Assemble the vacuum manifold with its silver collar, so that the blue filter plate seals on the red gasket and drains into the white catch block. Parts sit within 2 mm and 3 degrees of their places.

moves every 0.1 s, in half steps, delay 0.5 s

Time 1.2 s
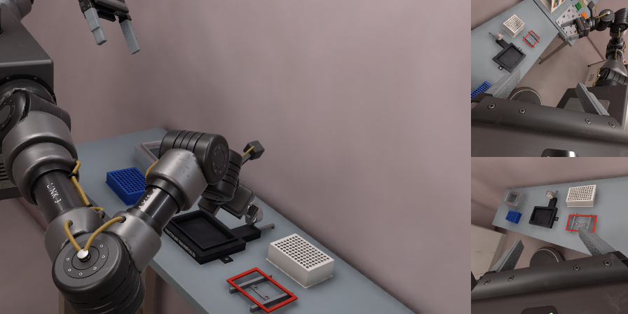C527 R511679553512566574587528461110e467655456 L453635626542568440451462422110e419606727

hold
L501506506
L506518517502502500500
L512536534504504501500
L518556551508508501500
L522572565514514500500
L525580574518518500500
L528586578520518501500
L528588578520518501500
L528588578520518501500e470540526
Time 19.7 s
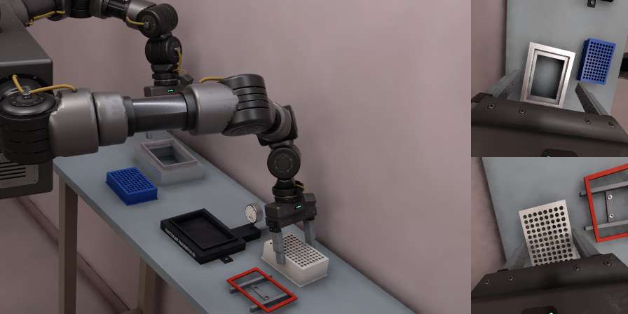C527 R557736597523593472421500438080e516638573 L481717699516594471413500451110e413642739

R494418503
R475402509
R447404519498502500500e484420502
R417426532e476424515
R396450541498502502500e468430532
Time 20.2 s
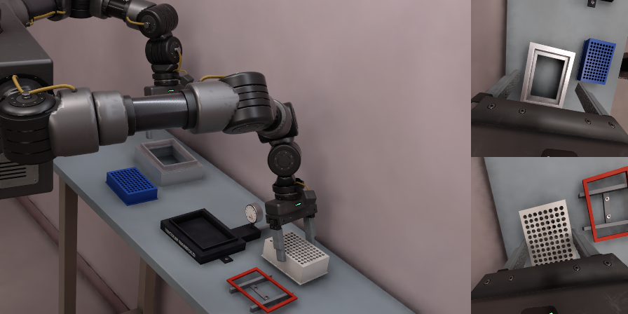C527 R557731597523593472422501438080e516635572 L481717699516594471413500451110e413642739

R383472543500502502500e467446538
R379486545500504502500e466460546
R379496543e463470554
R381502545e460478559
R388518542500502502500
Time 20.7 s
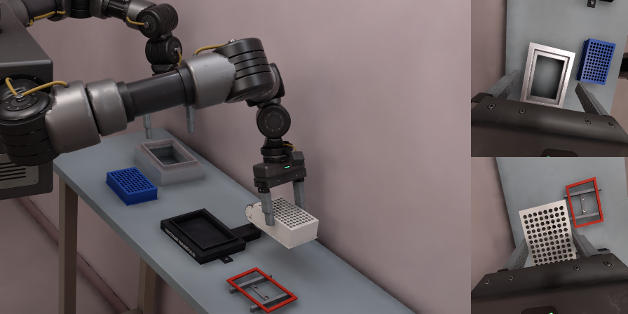C527 R544712603523593471421501439080e512617573 L481717699516594471413500451110e413642739

R398542539
R424562528500502502500
R460570515
R485558504
R496536499
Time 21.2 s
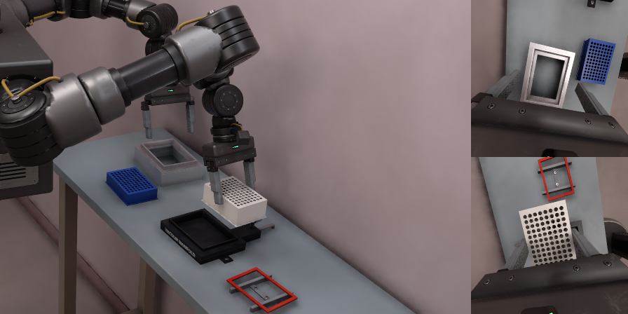C527 R516711614522593471420500440080e504611585 L481717699516594471413500451110e413642739

R498514500
hold
R500500500
hold
hold
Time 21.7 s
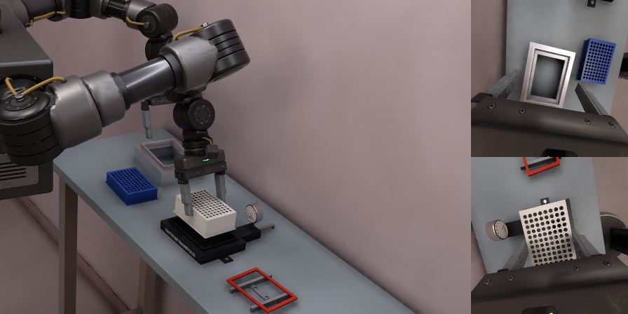C527 R506725618521593470419499441080e503621593 L481717699516594471413500451110e413642740

hold
hold
R498512498500502498500
R498524498
R500532498
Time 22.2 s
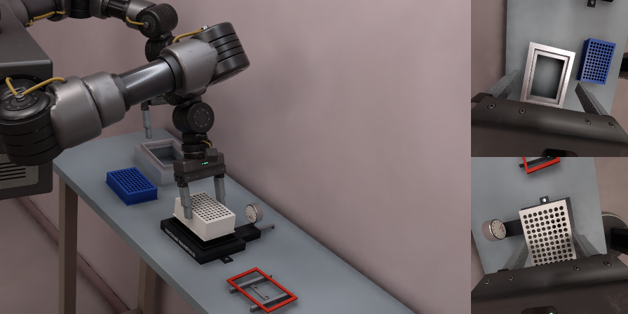C527 R506725618521593471419500441080e503622593 L481717699516594471413500451110e413642740

R500528500
R500524500
R498516500e497506506
R500510500
R500506500
hold
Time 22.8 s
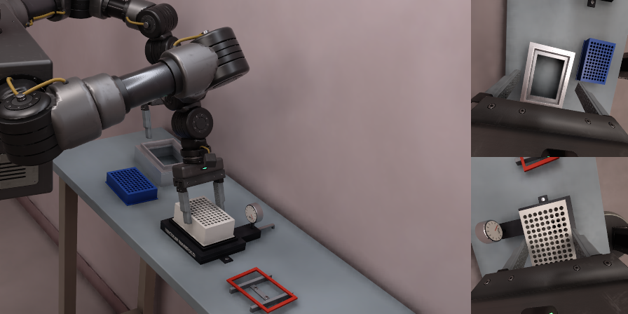C527 R506730618522593470419500442080e503626594 L481717699516594471413500451110e413642740

hold
R500502498500500498531
hold
hold
hold
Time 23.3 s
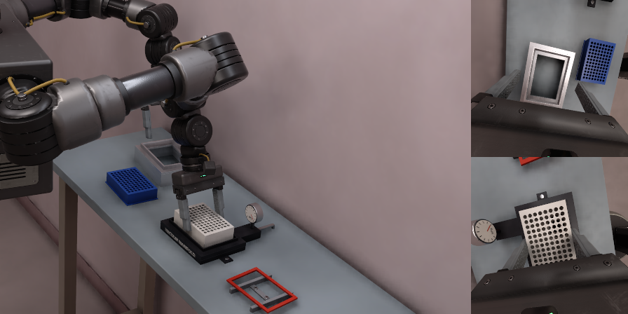C527 R506733618522593471419500442080e503627594 L481717699516594471413500451110e413642740

hold
hold
R500494500 L500508500
R500482500 L500524502
R500462500 L500540502
